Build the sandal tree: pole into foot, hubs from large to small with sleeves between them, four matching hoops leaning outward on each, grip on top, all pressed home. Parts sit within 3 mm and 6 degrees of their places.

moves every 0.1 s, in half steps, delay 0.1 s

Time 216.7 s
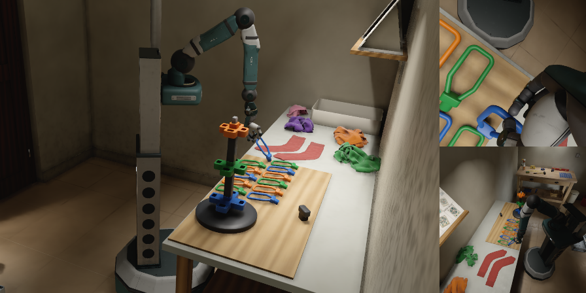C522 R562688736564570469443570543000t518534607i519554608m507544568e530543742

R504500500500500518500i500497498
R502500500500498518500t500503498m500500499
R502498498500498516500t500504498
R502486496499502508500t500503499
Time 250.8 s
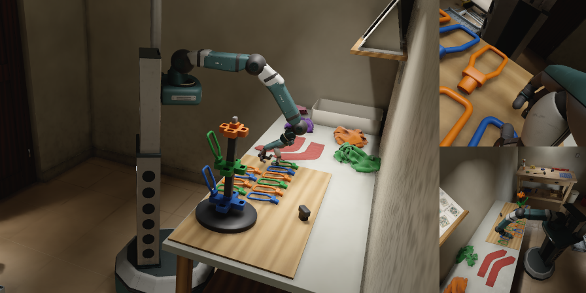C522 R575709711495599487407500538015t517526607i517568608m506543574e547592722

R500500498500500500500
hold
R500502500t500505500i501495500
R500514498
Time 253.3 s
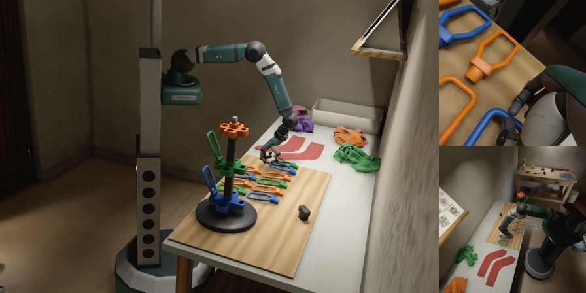C522 R577703709530593480414536536000t518534607i519554608m506544565e541566723

R529444487485512439500
R535450486488512445500
R537460486492508463500
R533472488496504480500
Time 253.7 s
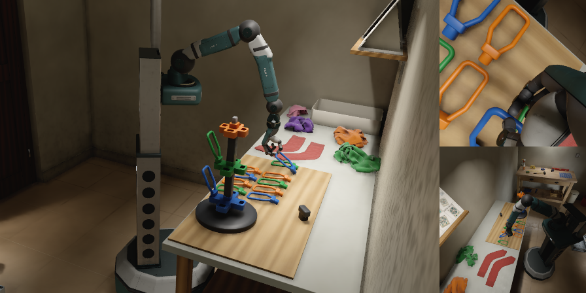C522 R585690706564570468440571537000t518534607i519554608m506545564e535552724

R519486494
R508496497500500498500
hold
hold
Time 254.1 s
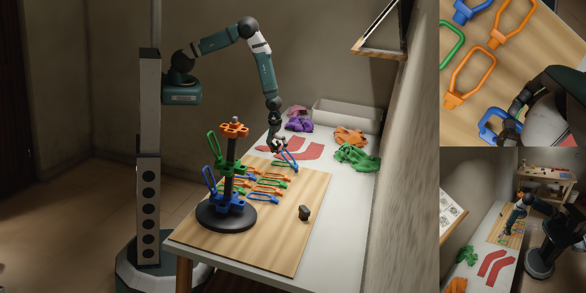C522 R589688705567566467445575537000t518534607i519554608m506545564e534552723

R500500500501498508500t500505497
R500498500502496516500t500507496i501493496
R502498498504496518500m500500499
R502500498504496518500t500508496i501492496
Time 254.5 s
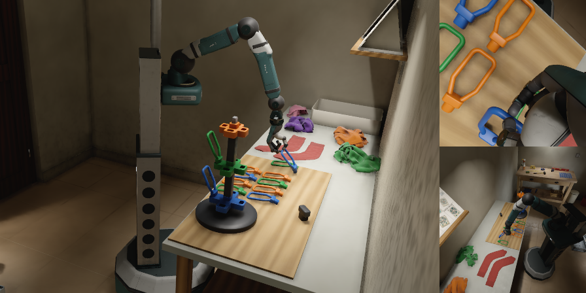C522 R589688705561573469437569537000t518534607i519554608m506545564e535552723

R504500498504496518500t501508496
R502496498504496516500
R500482498503500510500
R495468492500506502500
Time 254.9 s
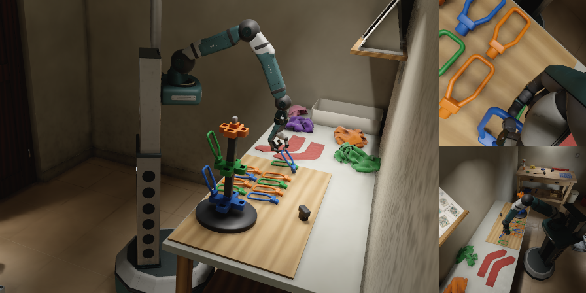C522 R589686704554580472429560537000t518534607i519553609m507545563e535553723

R477458472499518492500
R461454452497532486500
R449460435499542488500
R441466424499548492500
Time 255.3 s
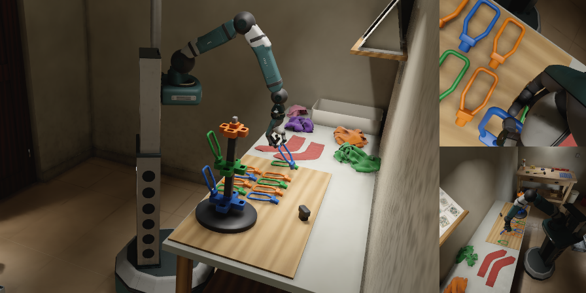C522 R581677695552575460443566550000t518534607i519553609m507545563e528544719

R441472420501550494500
R439476418502548498500
R439478416504548502500
R439482416505550506500
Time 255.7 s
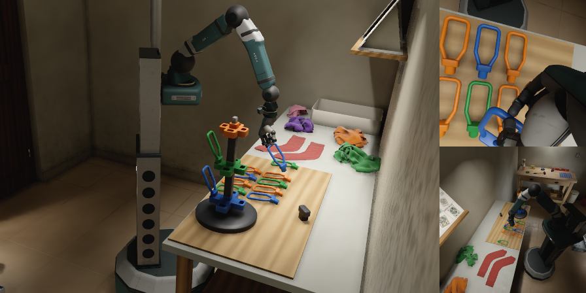C522 R567671676535575444467566567000t518534607i519553609m507545563e519539710

R439482416507550507500
R439482416507548509500
R441480416509550511500
R441482416509550513500
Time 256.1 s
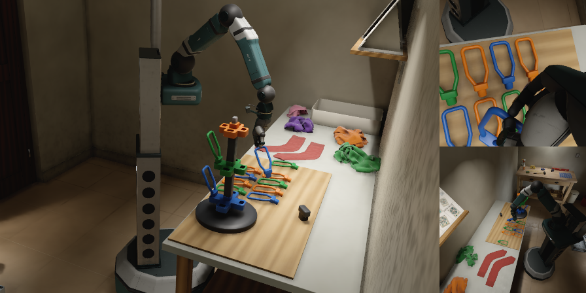C522 R553668658507580440490560579000t518534607i519553609m507545563e513539701

R443480416511550513500
R443480416509552513500
R447480417509550513500
R453482421509546511500
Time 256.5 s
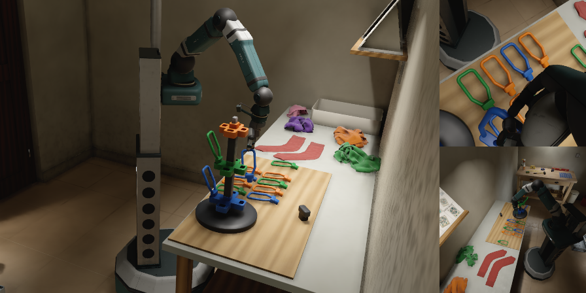C522 R539663639478583450516554583000t518534607i519553609m507545563e507543689

R465490437505534508500
R480498460502522504500
R492500483
R500500496500502500500
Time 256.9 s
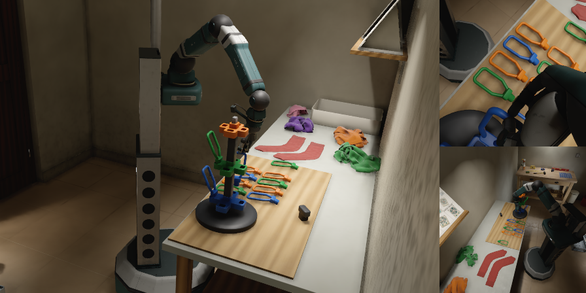C522 R532662629465584457529553580000t518534607i519553609m507545563e505548683

hold
hold
hold
R495504489500502500500
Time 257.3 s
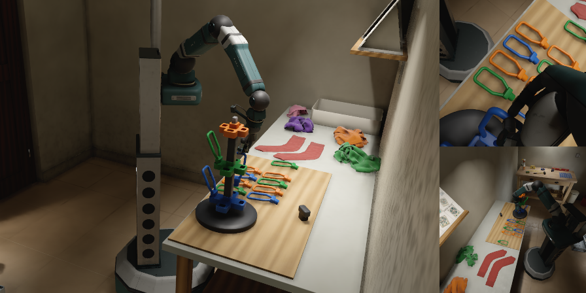C522 R532662629465584457529553580000t518534607i519553609m507545563e505548683

R487508475
R487510473500502500500
R490506481500502500500
R495502492
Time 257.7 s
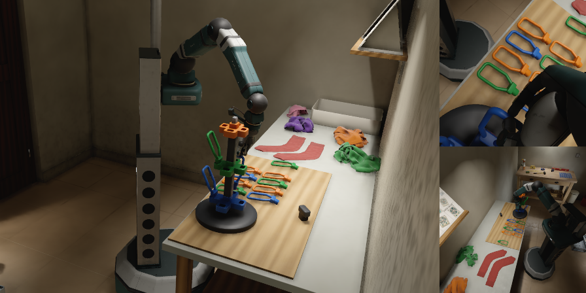C522 R530664624465584458531552580000t518534607i519553609m507545563e504551680

hold
hold
R500504500
R502508500
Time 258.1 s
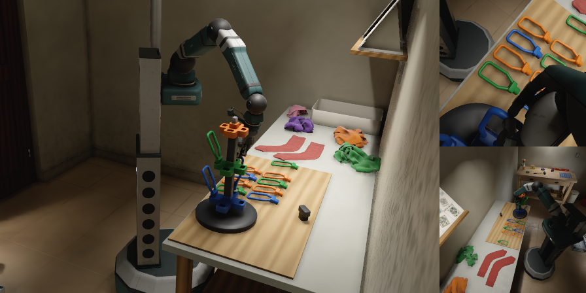C522 R530664624465584458531552579000t518534607i519553609m507545563e504551679

R502508502
R500506502
R500508500
R500508500
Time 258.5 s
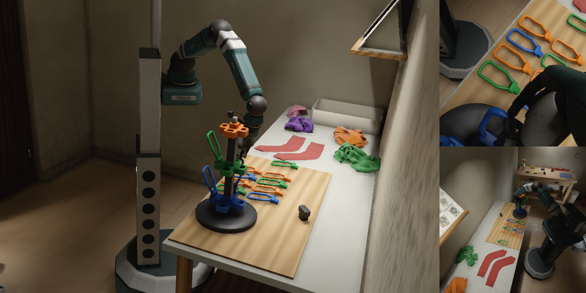C522 R530666624465584458531552579000t518534607i519553609m507545563e504552679

R500508500
R500508500
R500506500
hold
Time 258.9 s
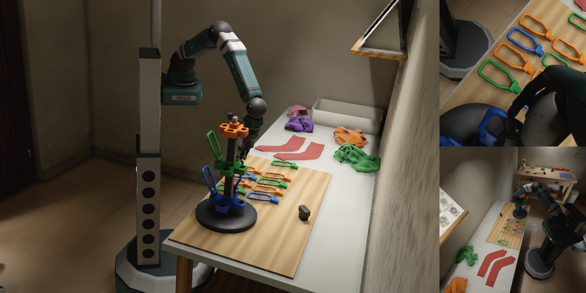C522 R530668624465584458531552579000t518534607i519553609m507545563e505553679

hold
hold
R505500493t500507497i502492495
R513504487
R511510487
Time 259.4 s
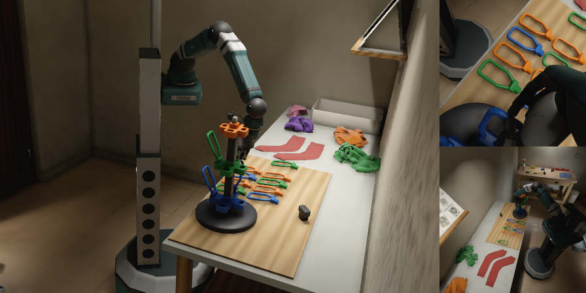C522 R531668623465584458531552579000t518534607i520553609m507545563e505555678

R507516493
R502512498
hold
hold
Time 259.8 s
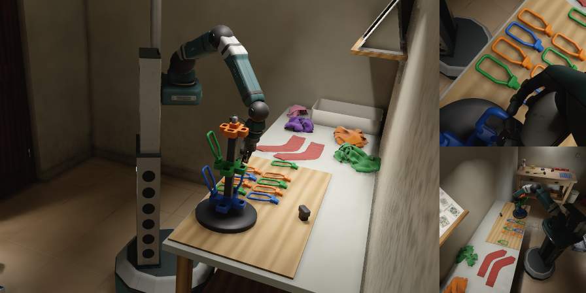C522 R532670622465584458531553579000t518534607i521553609m507545563e506557677

Ri499493496
Rt500505497i499495496
Rt500502499i500498499
Rt501499500i502501500
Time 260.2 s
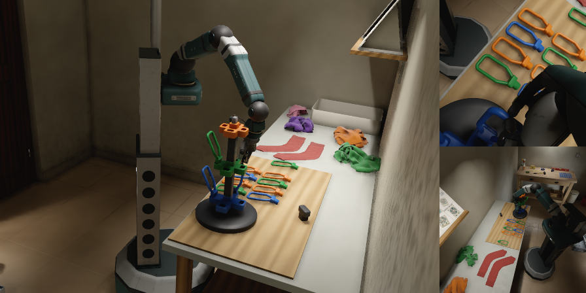C522 R532670622465584458531552579000t517534607i519553609m507545563e506557677

Rt501496500i502503500
Rt500494500i501505500
Rt499489499i499515499m500499505
Rt499495499i498512499m500500506
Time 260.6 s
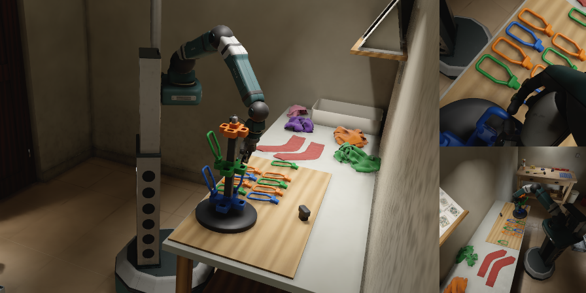C522 R532670622465584458531552579007t518529607i521557609m507545563e506557677

Rt500499500m500500506
Rt500502500i498502500m500500506
Rm500499505
R502498502500498500500
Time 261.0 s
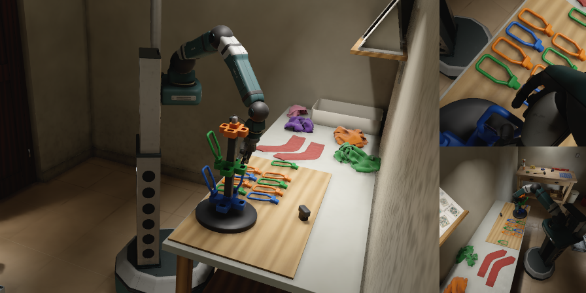C522 R532670622465584458531552579015t517526606i518568608m507544572e506557677

R507482509500496500500
R517470524500494500500
R530482553502484502500
R541506578506474503500
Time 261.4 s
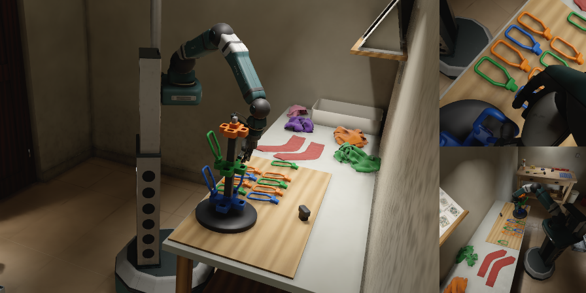C522 R535667625467584457527552581015t517526606i518568608m506543574e508553681

R546526588511466505500
R544536590511464505500
R542540590511464505500
R540540588513464507500
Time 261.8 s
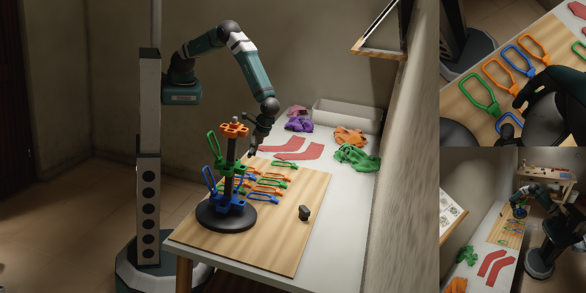C522 R545672645475586455504547588015t517526606i518568608m506543574e517554689

R540542586513462509500
R540542586513462507500
R538542586513462507500
R536540587513462509500
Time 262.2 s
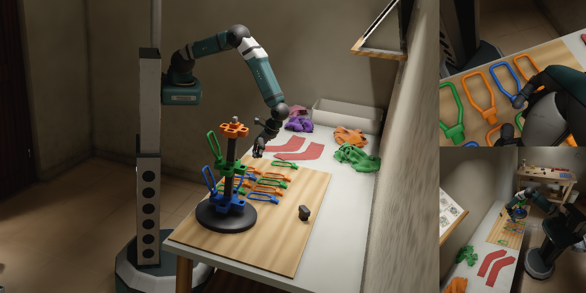C522 R555682665483589458476538589015t517526606i518568608m506543574e528560697

R538540586513462509500
R538540586513460509500
R538538588513460509500
R538538588513460511500
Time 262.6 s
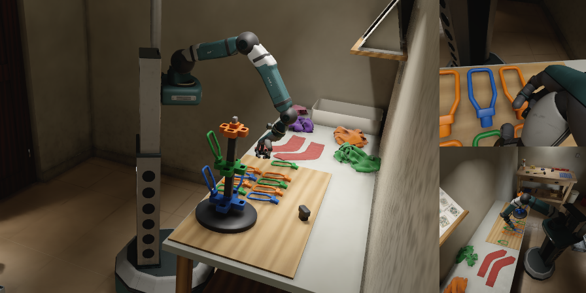C522 R564691686488592462448527581015t517526606i518568608m506543574e538569709

R538536588513462511500
R538536588513460511500
R538534590513460511500
R538534590513462513500
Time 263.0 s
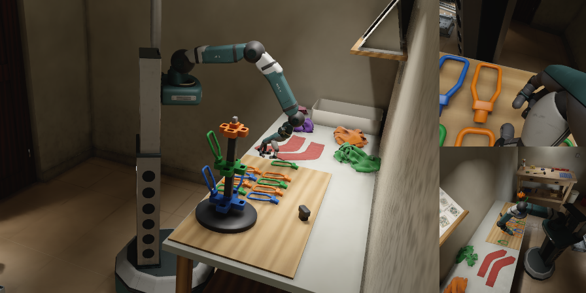C522 R572699706491594468424514563015t517526606i518568608m506543574e546581723

R538534586511464513500
R532534577511468511500
R524532556509476507500
R516528533506486503500
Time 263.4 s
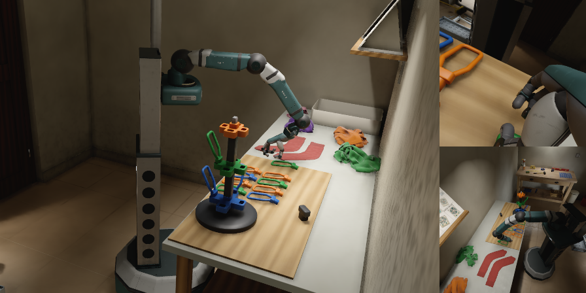C522 R580706725489596473409502542015t517526606i518568608m506543574e549597735

R507516511
hold
R500500498
R500500500500500500500
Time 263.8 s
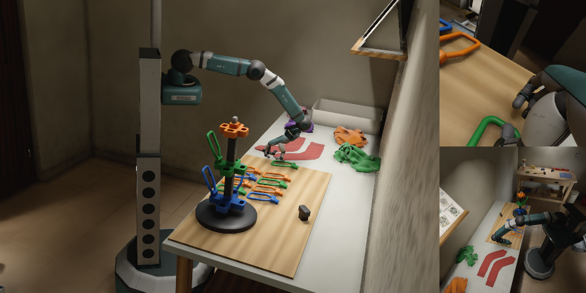C522 R581709728490596475408500538015t517526606i518568608m506543574e549600736

hold
hold
R500512498t500505500i500495500
R500526496
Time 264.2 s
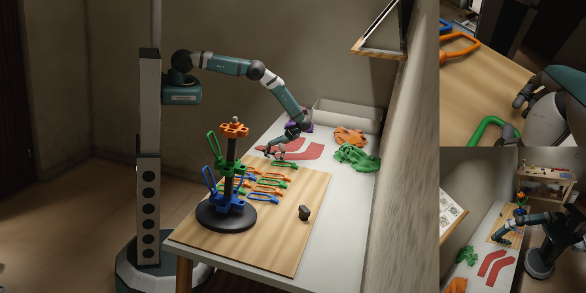C522 R581709728489596475407500538014t517526606i518568608m506543574e549601736

R500528498i500495500
R500520500i500495500
R500512500t500501500i500495500
R502508500t501502500i501495500
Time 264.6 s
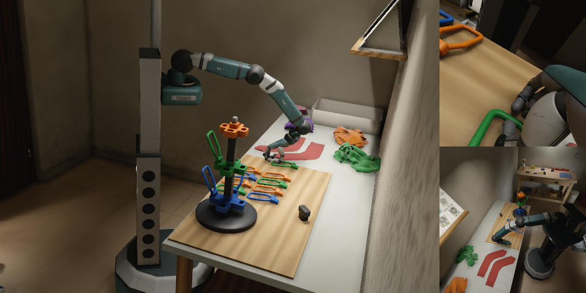C522 R581715728489596475408500538006t517531606i518561608m507543574e548607736

Rt501503500i501495500
Rt500503500i501495500
Rt500504500i501495500
Rt500501500i500499500
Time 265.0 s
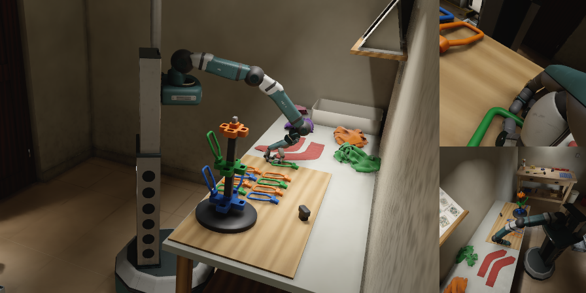C522 R582715728489596475408500538000t518534607i519556609m507543574e548607736

Rt500501499i500498498
Rt500502498i500497497m500500497
hold
Rt500503498i500496498m500500497
Rt500503499m500500497
R500498500502498498500m500500497
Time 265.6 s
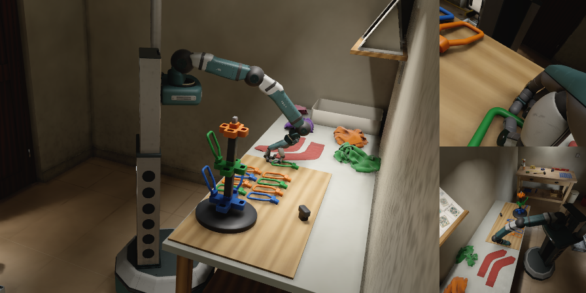C522 R582715728489596475408500538000t518535606i519555607m507543571e548607736

R500486500503496488500m500500497
R500468498503496474500m500500497
R502450498501496458500
R504440496500496446500m500501498
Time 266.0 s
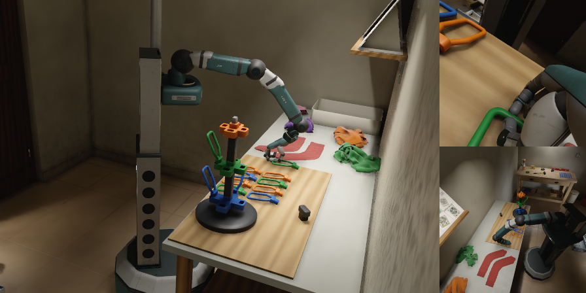C522 R582711727504597476407513536000t518534606i519554608m507543567e548587736

R511436493497502438500
R519436488495508432500
R527442485495510434500
R534448484496510440500i500497499
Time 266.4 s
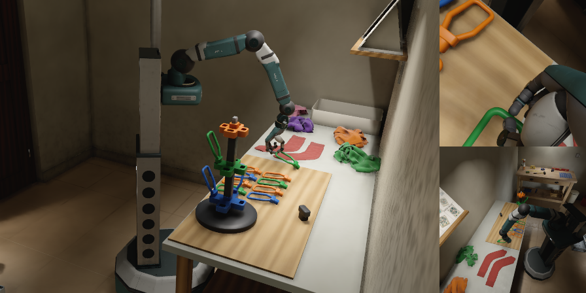C522 R588697725548583473425555537000t518534606i519555608m507544565e540559735

R537458486497508458500
R533468488499506476500t500502498i500498499m500500501
R519484492499502490500t500502499
Rm500500502
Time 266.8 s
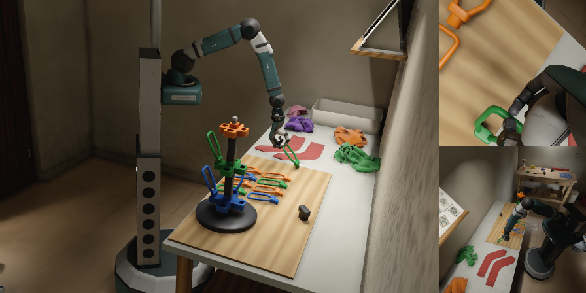C522 R595688723567567468445574539000t518534606i519555608m507544566e537553734

R502500500
hold
hold
R500500500501504508500t500503499i500497499
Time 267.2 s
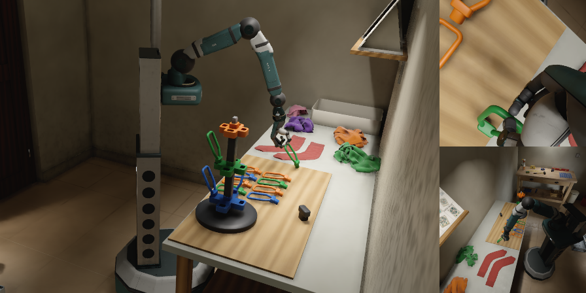C522 R596688722567567468445574539000t518534606i519555608m507544567e537553734

R502500498502506514500i501497499
R504500498502502518500i501496498m500500499
R502500500502498518500
R502500500502496518500t501504498m500500498
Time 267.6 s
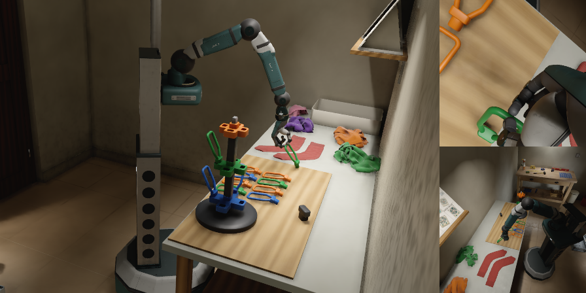C522 R596688722558575468437566541000t518535606i519554608m507544567e538555734

R502498498502498518500
R502484496501500512500
R497468490500502504500
R480458468500512500500
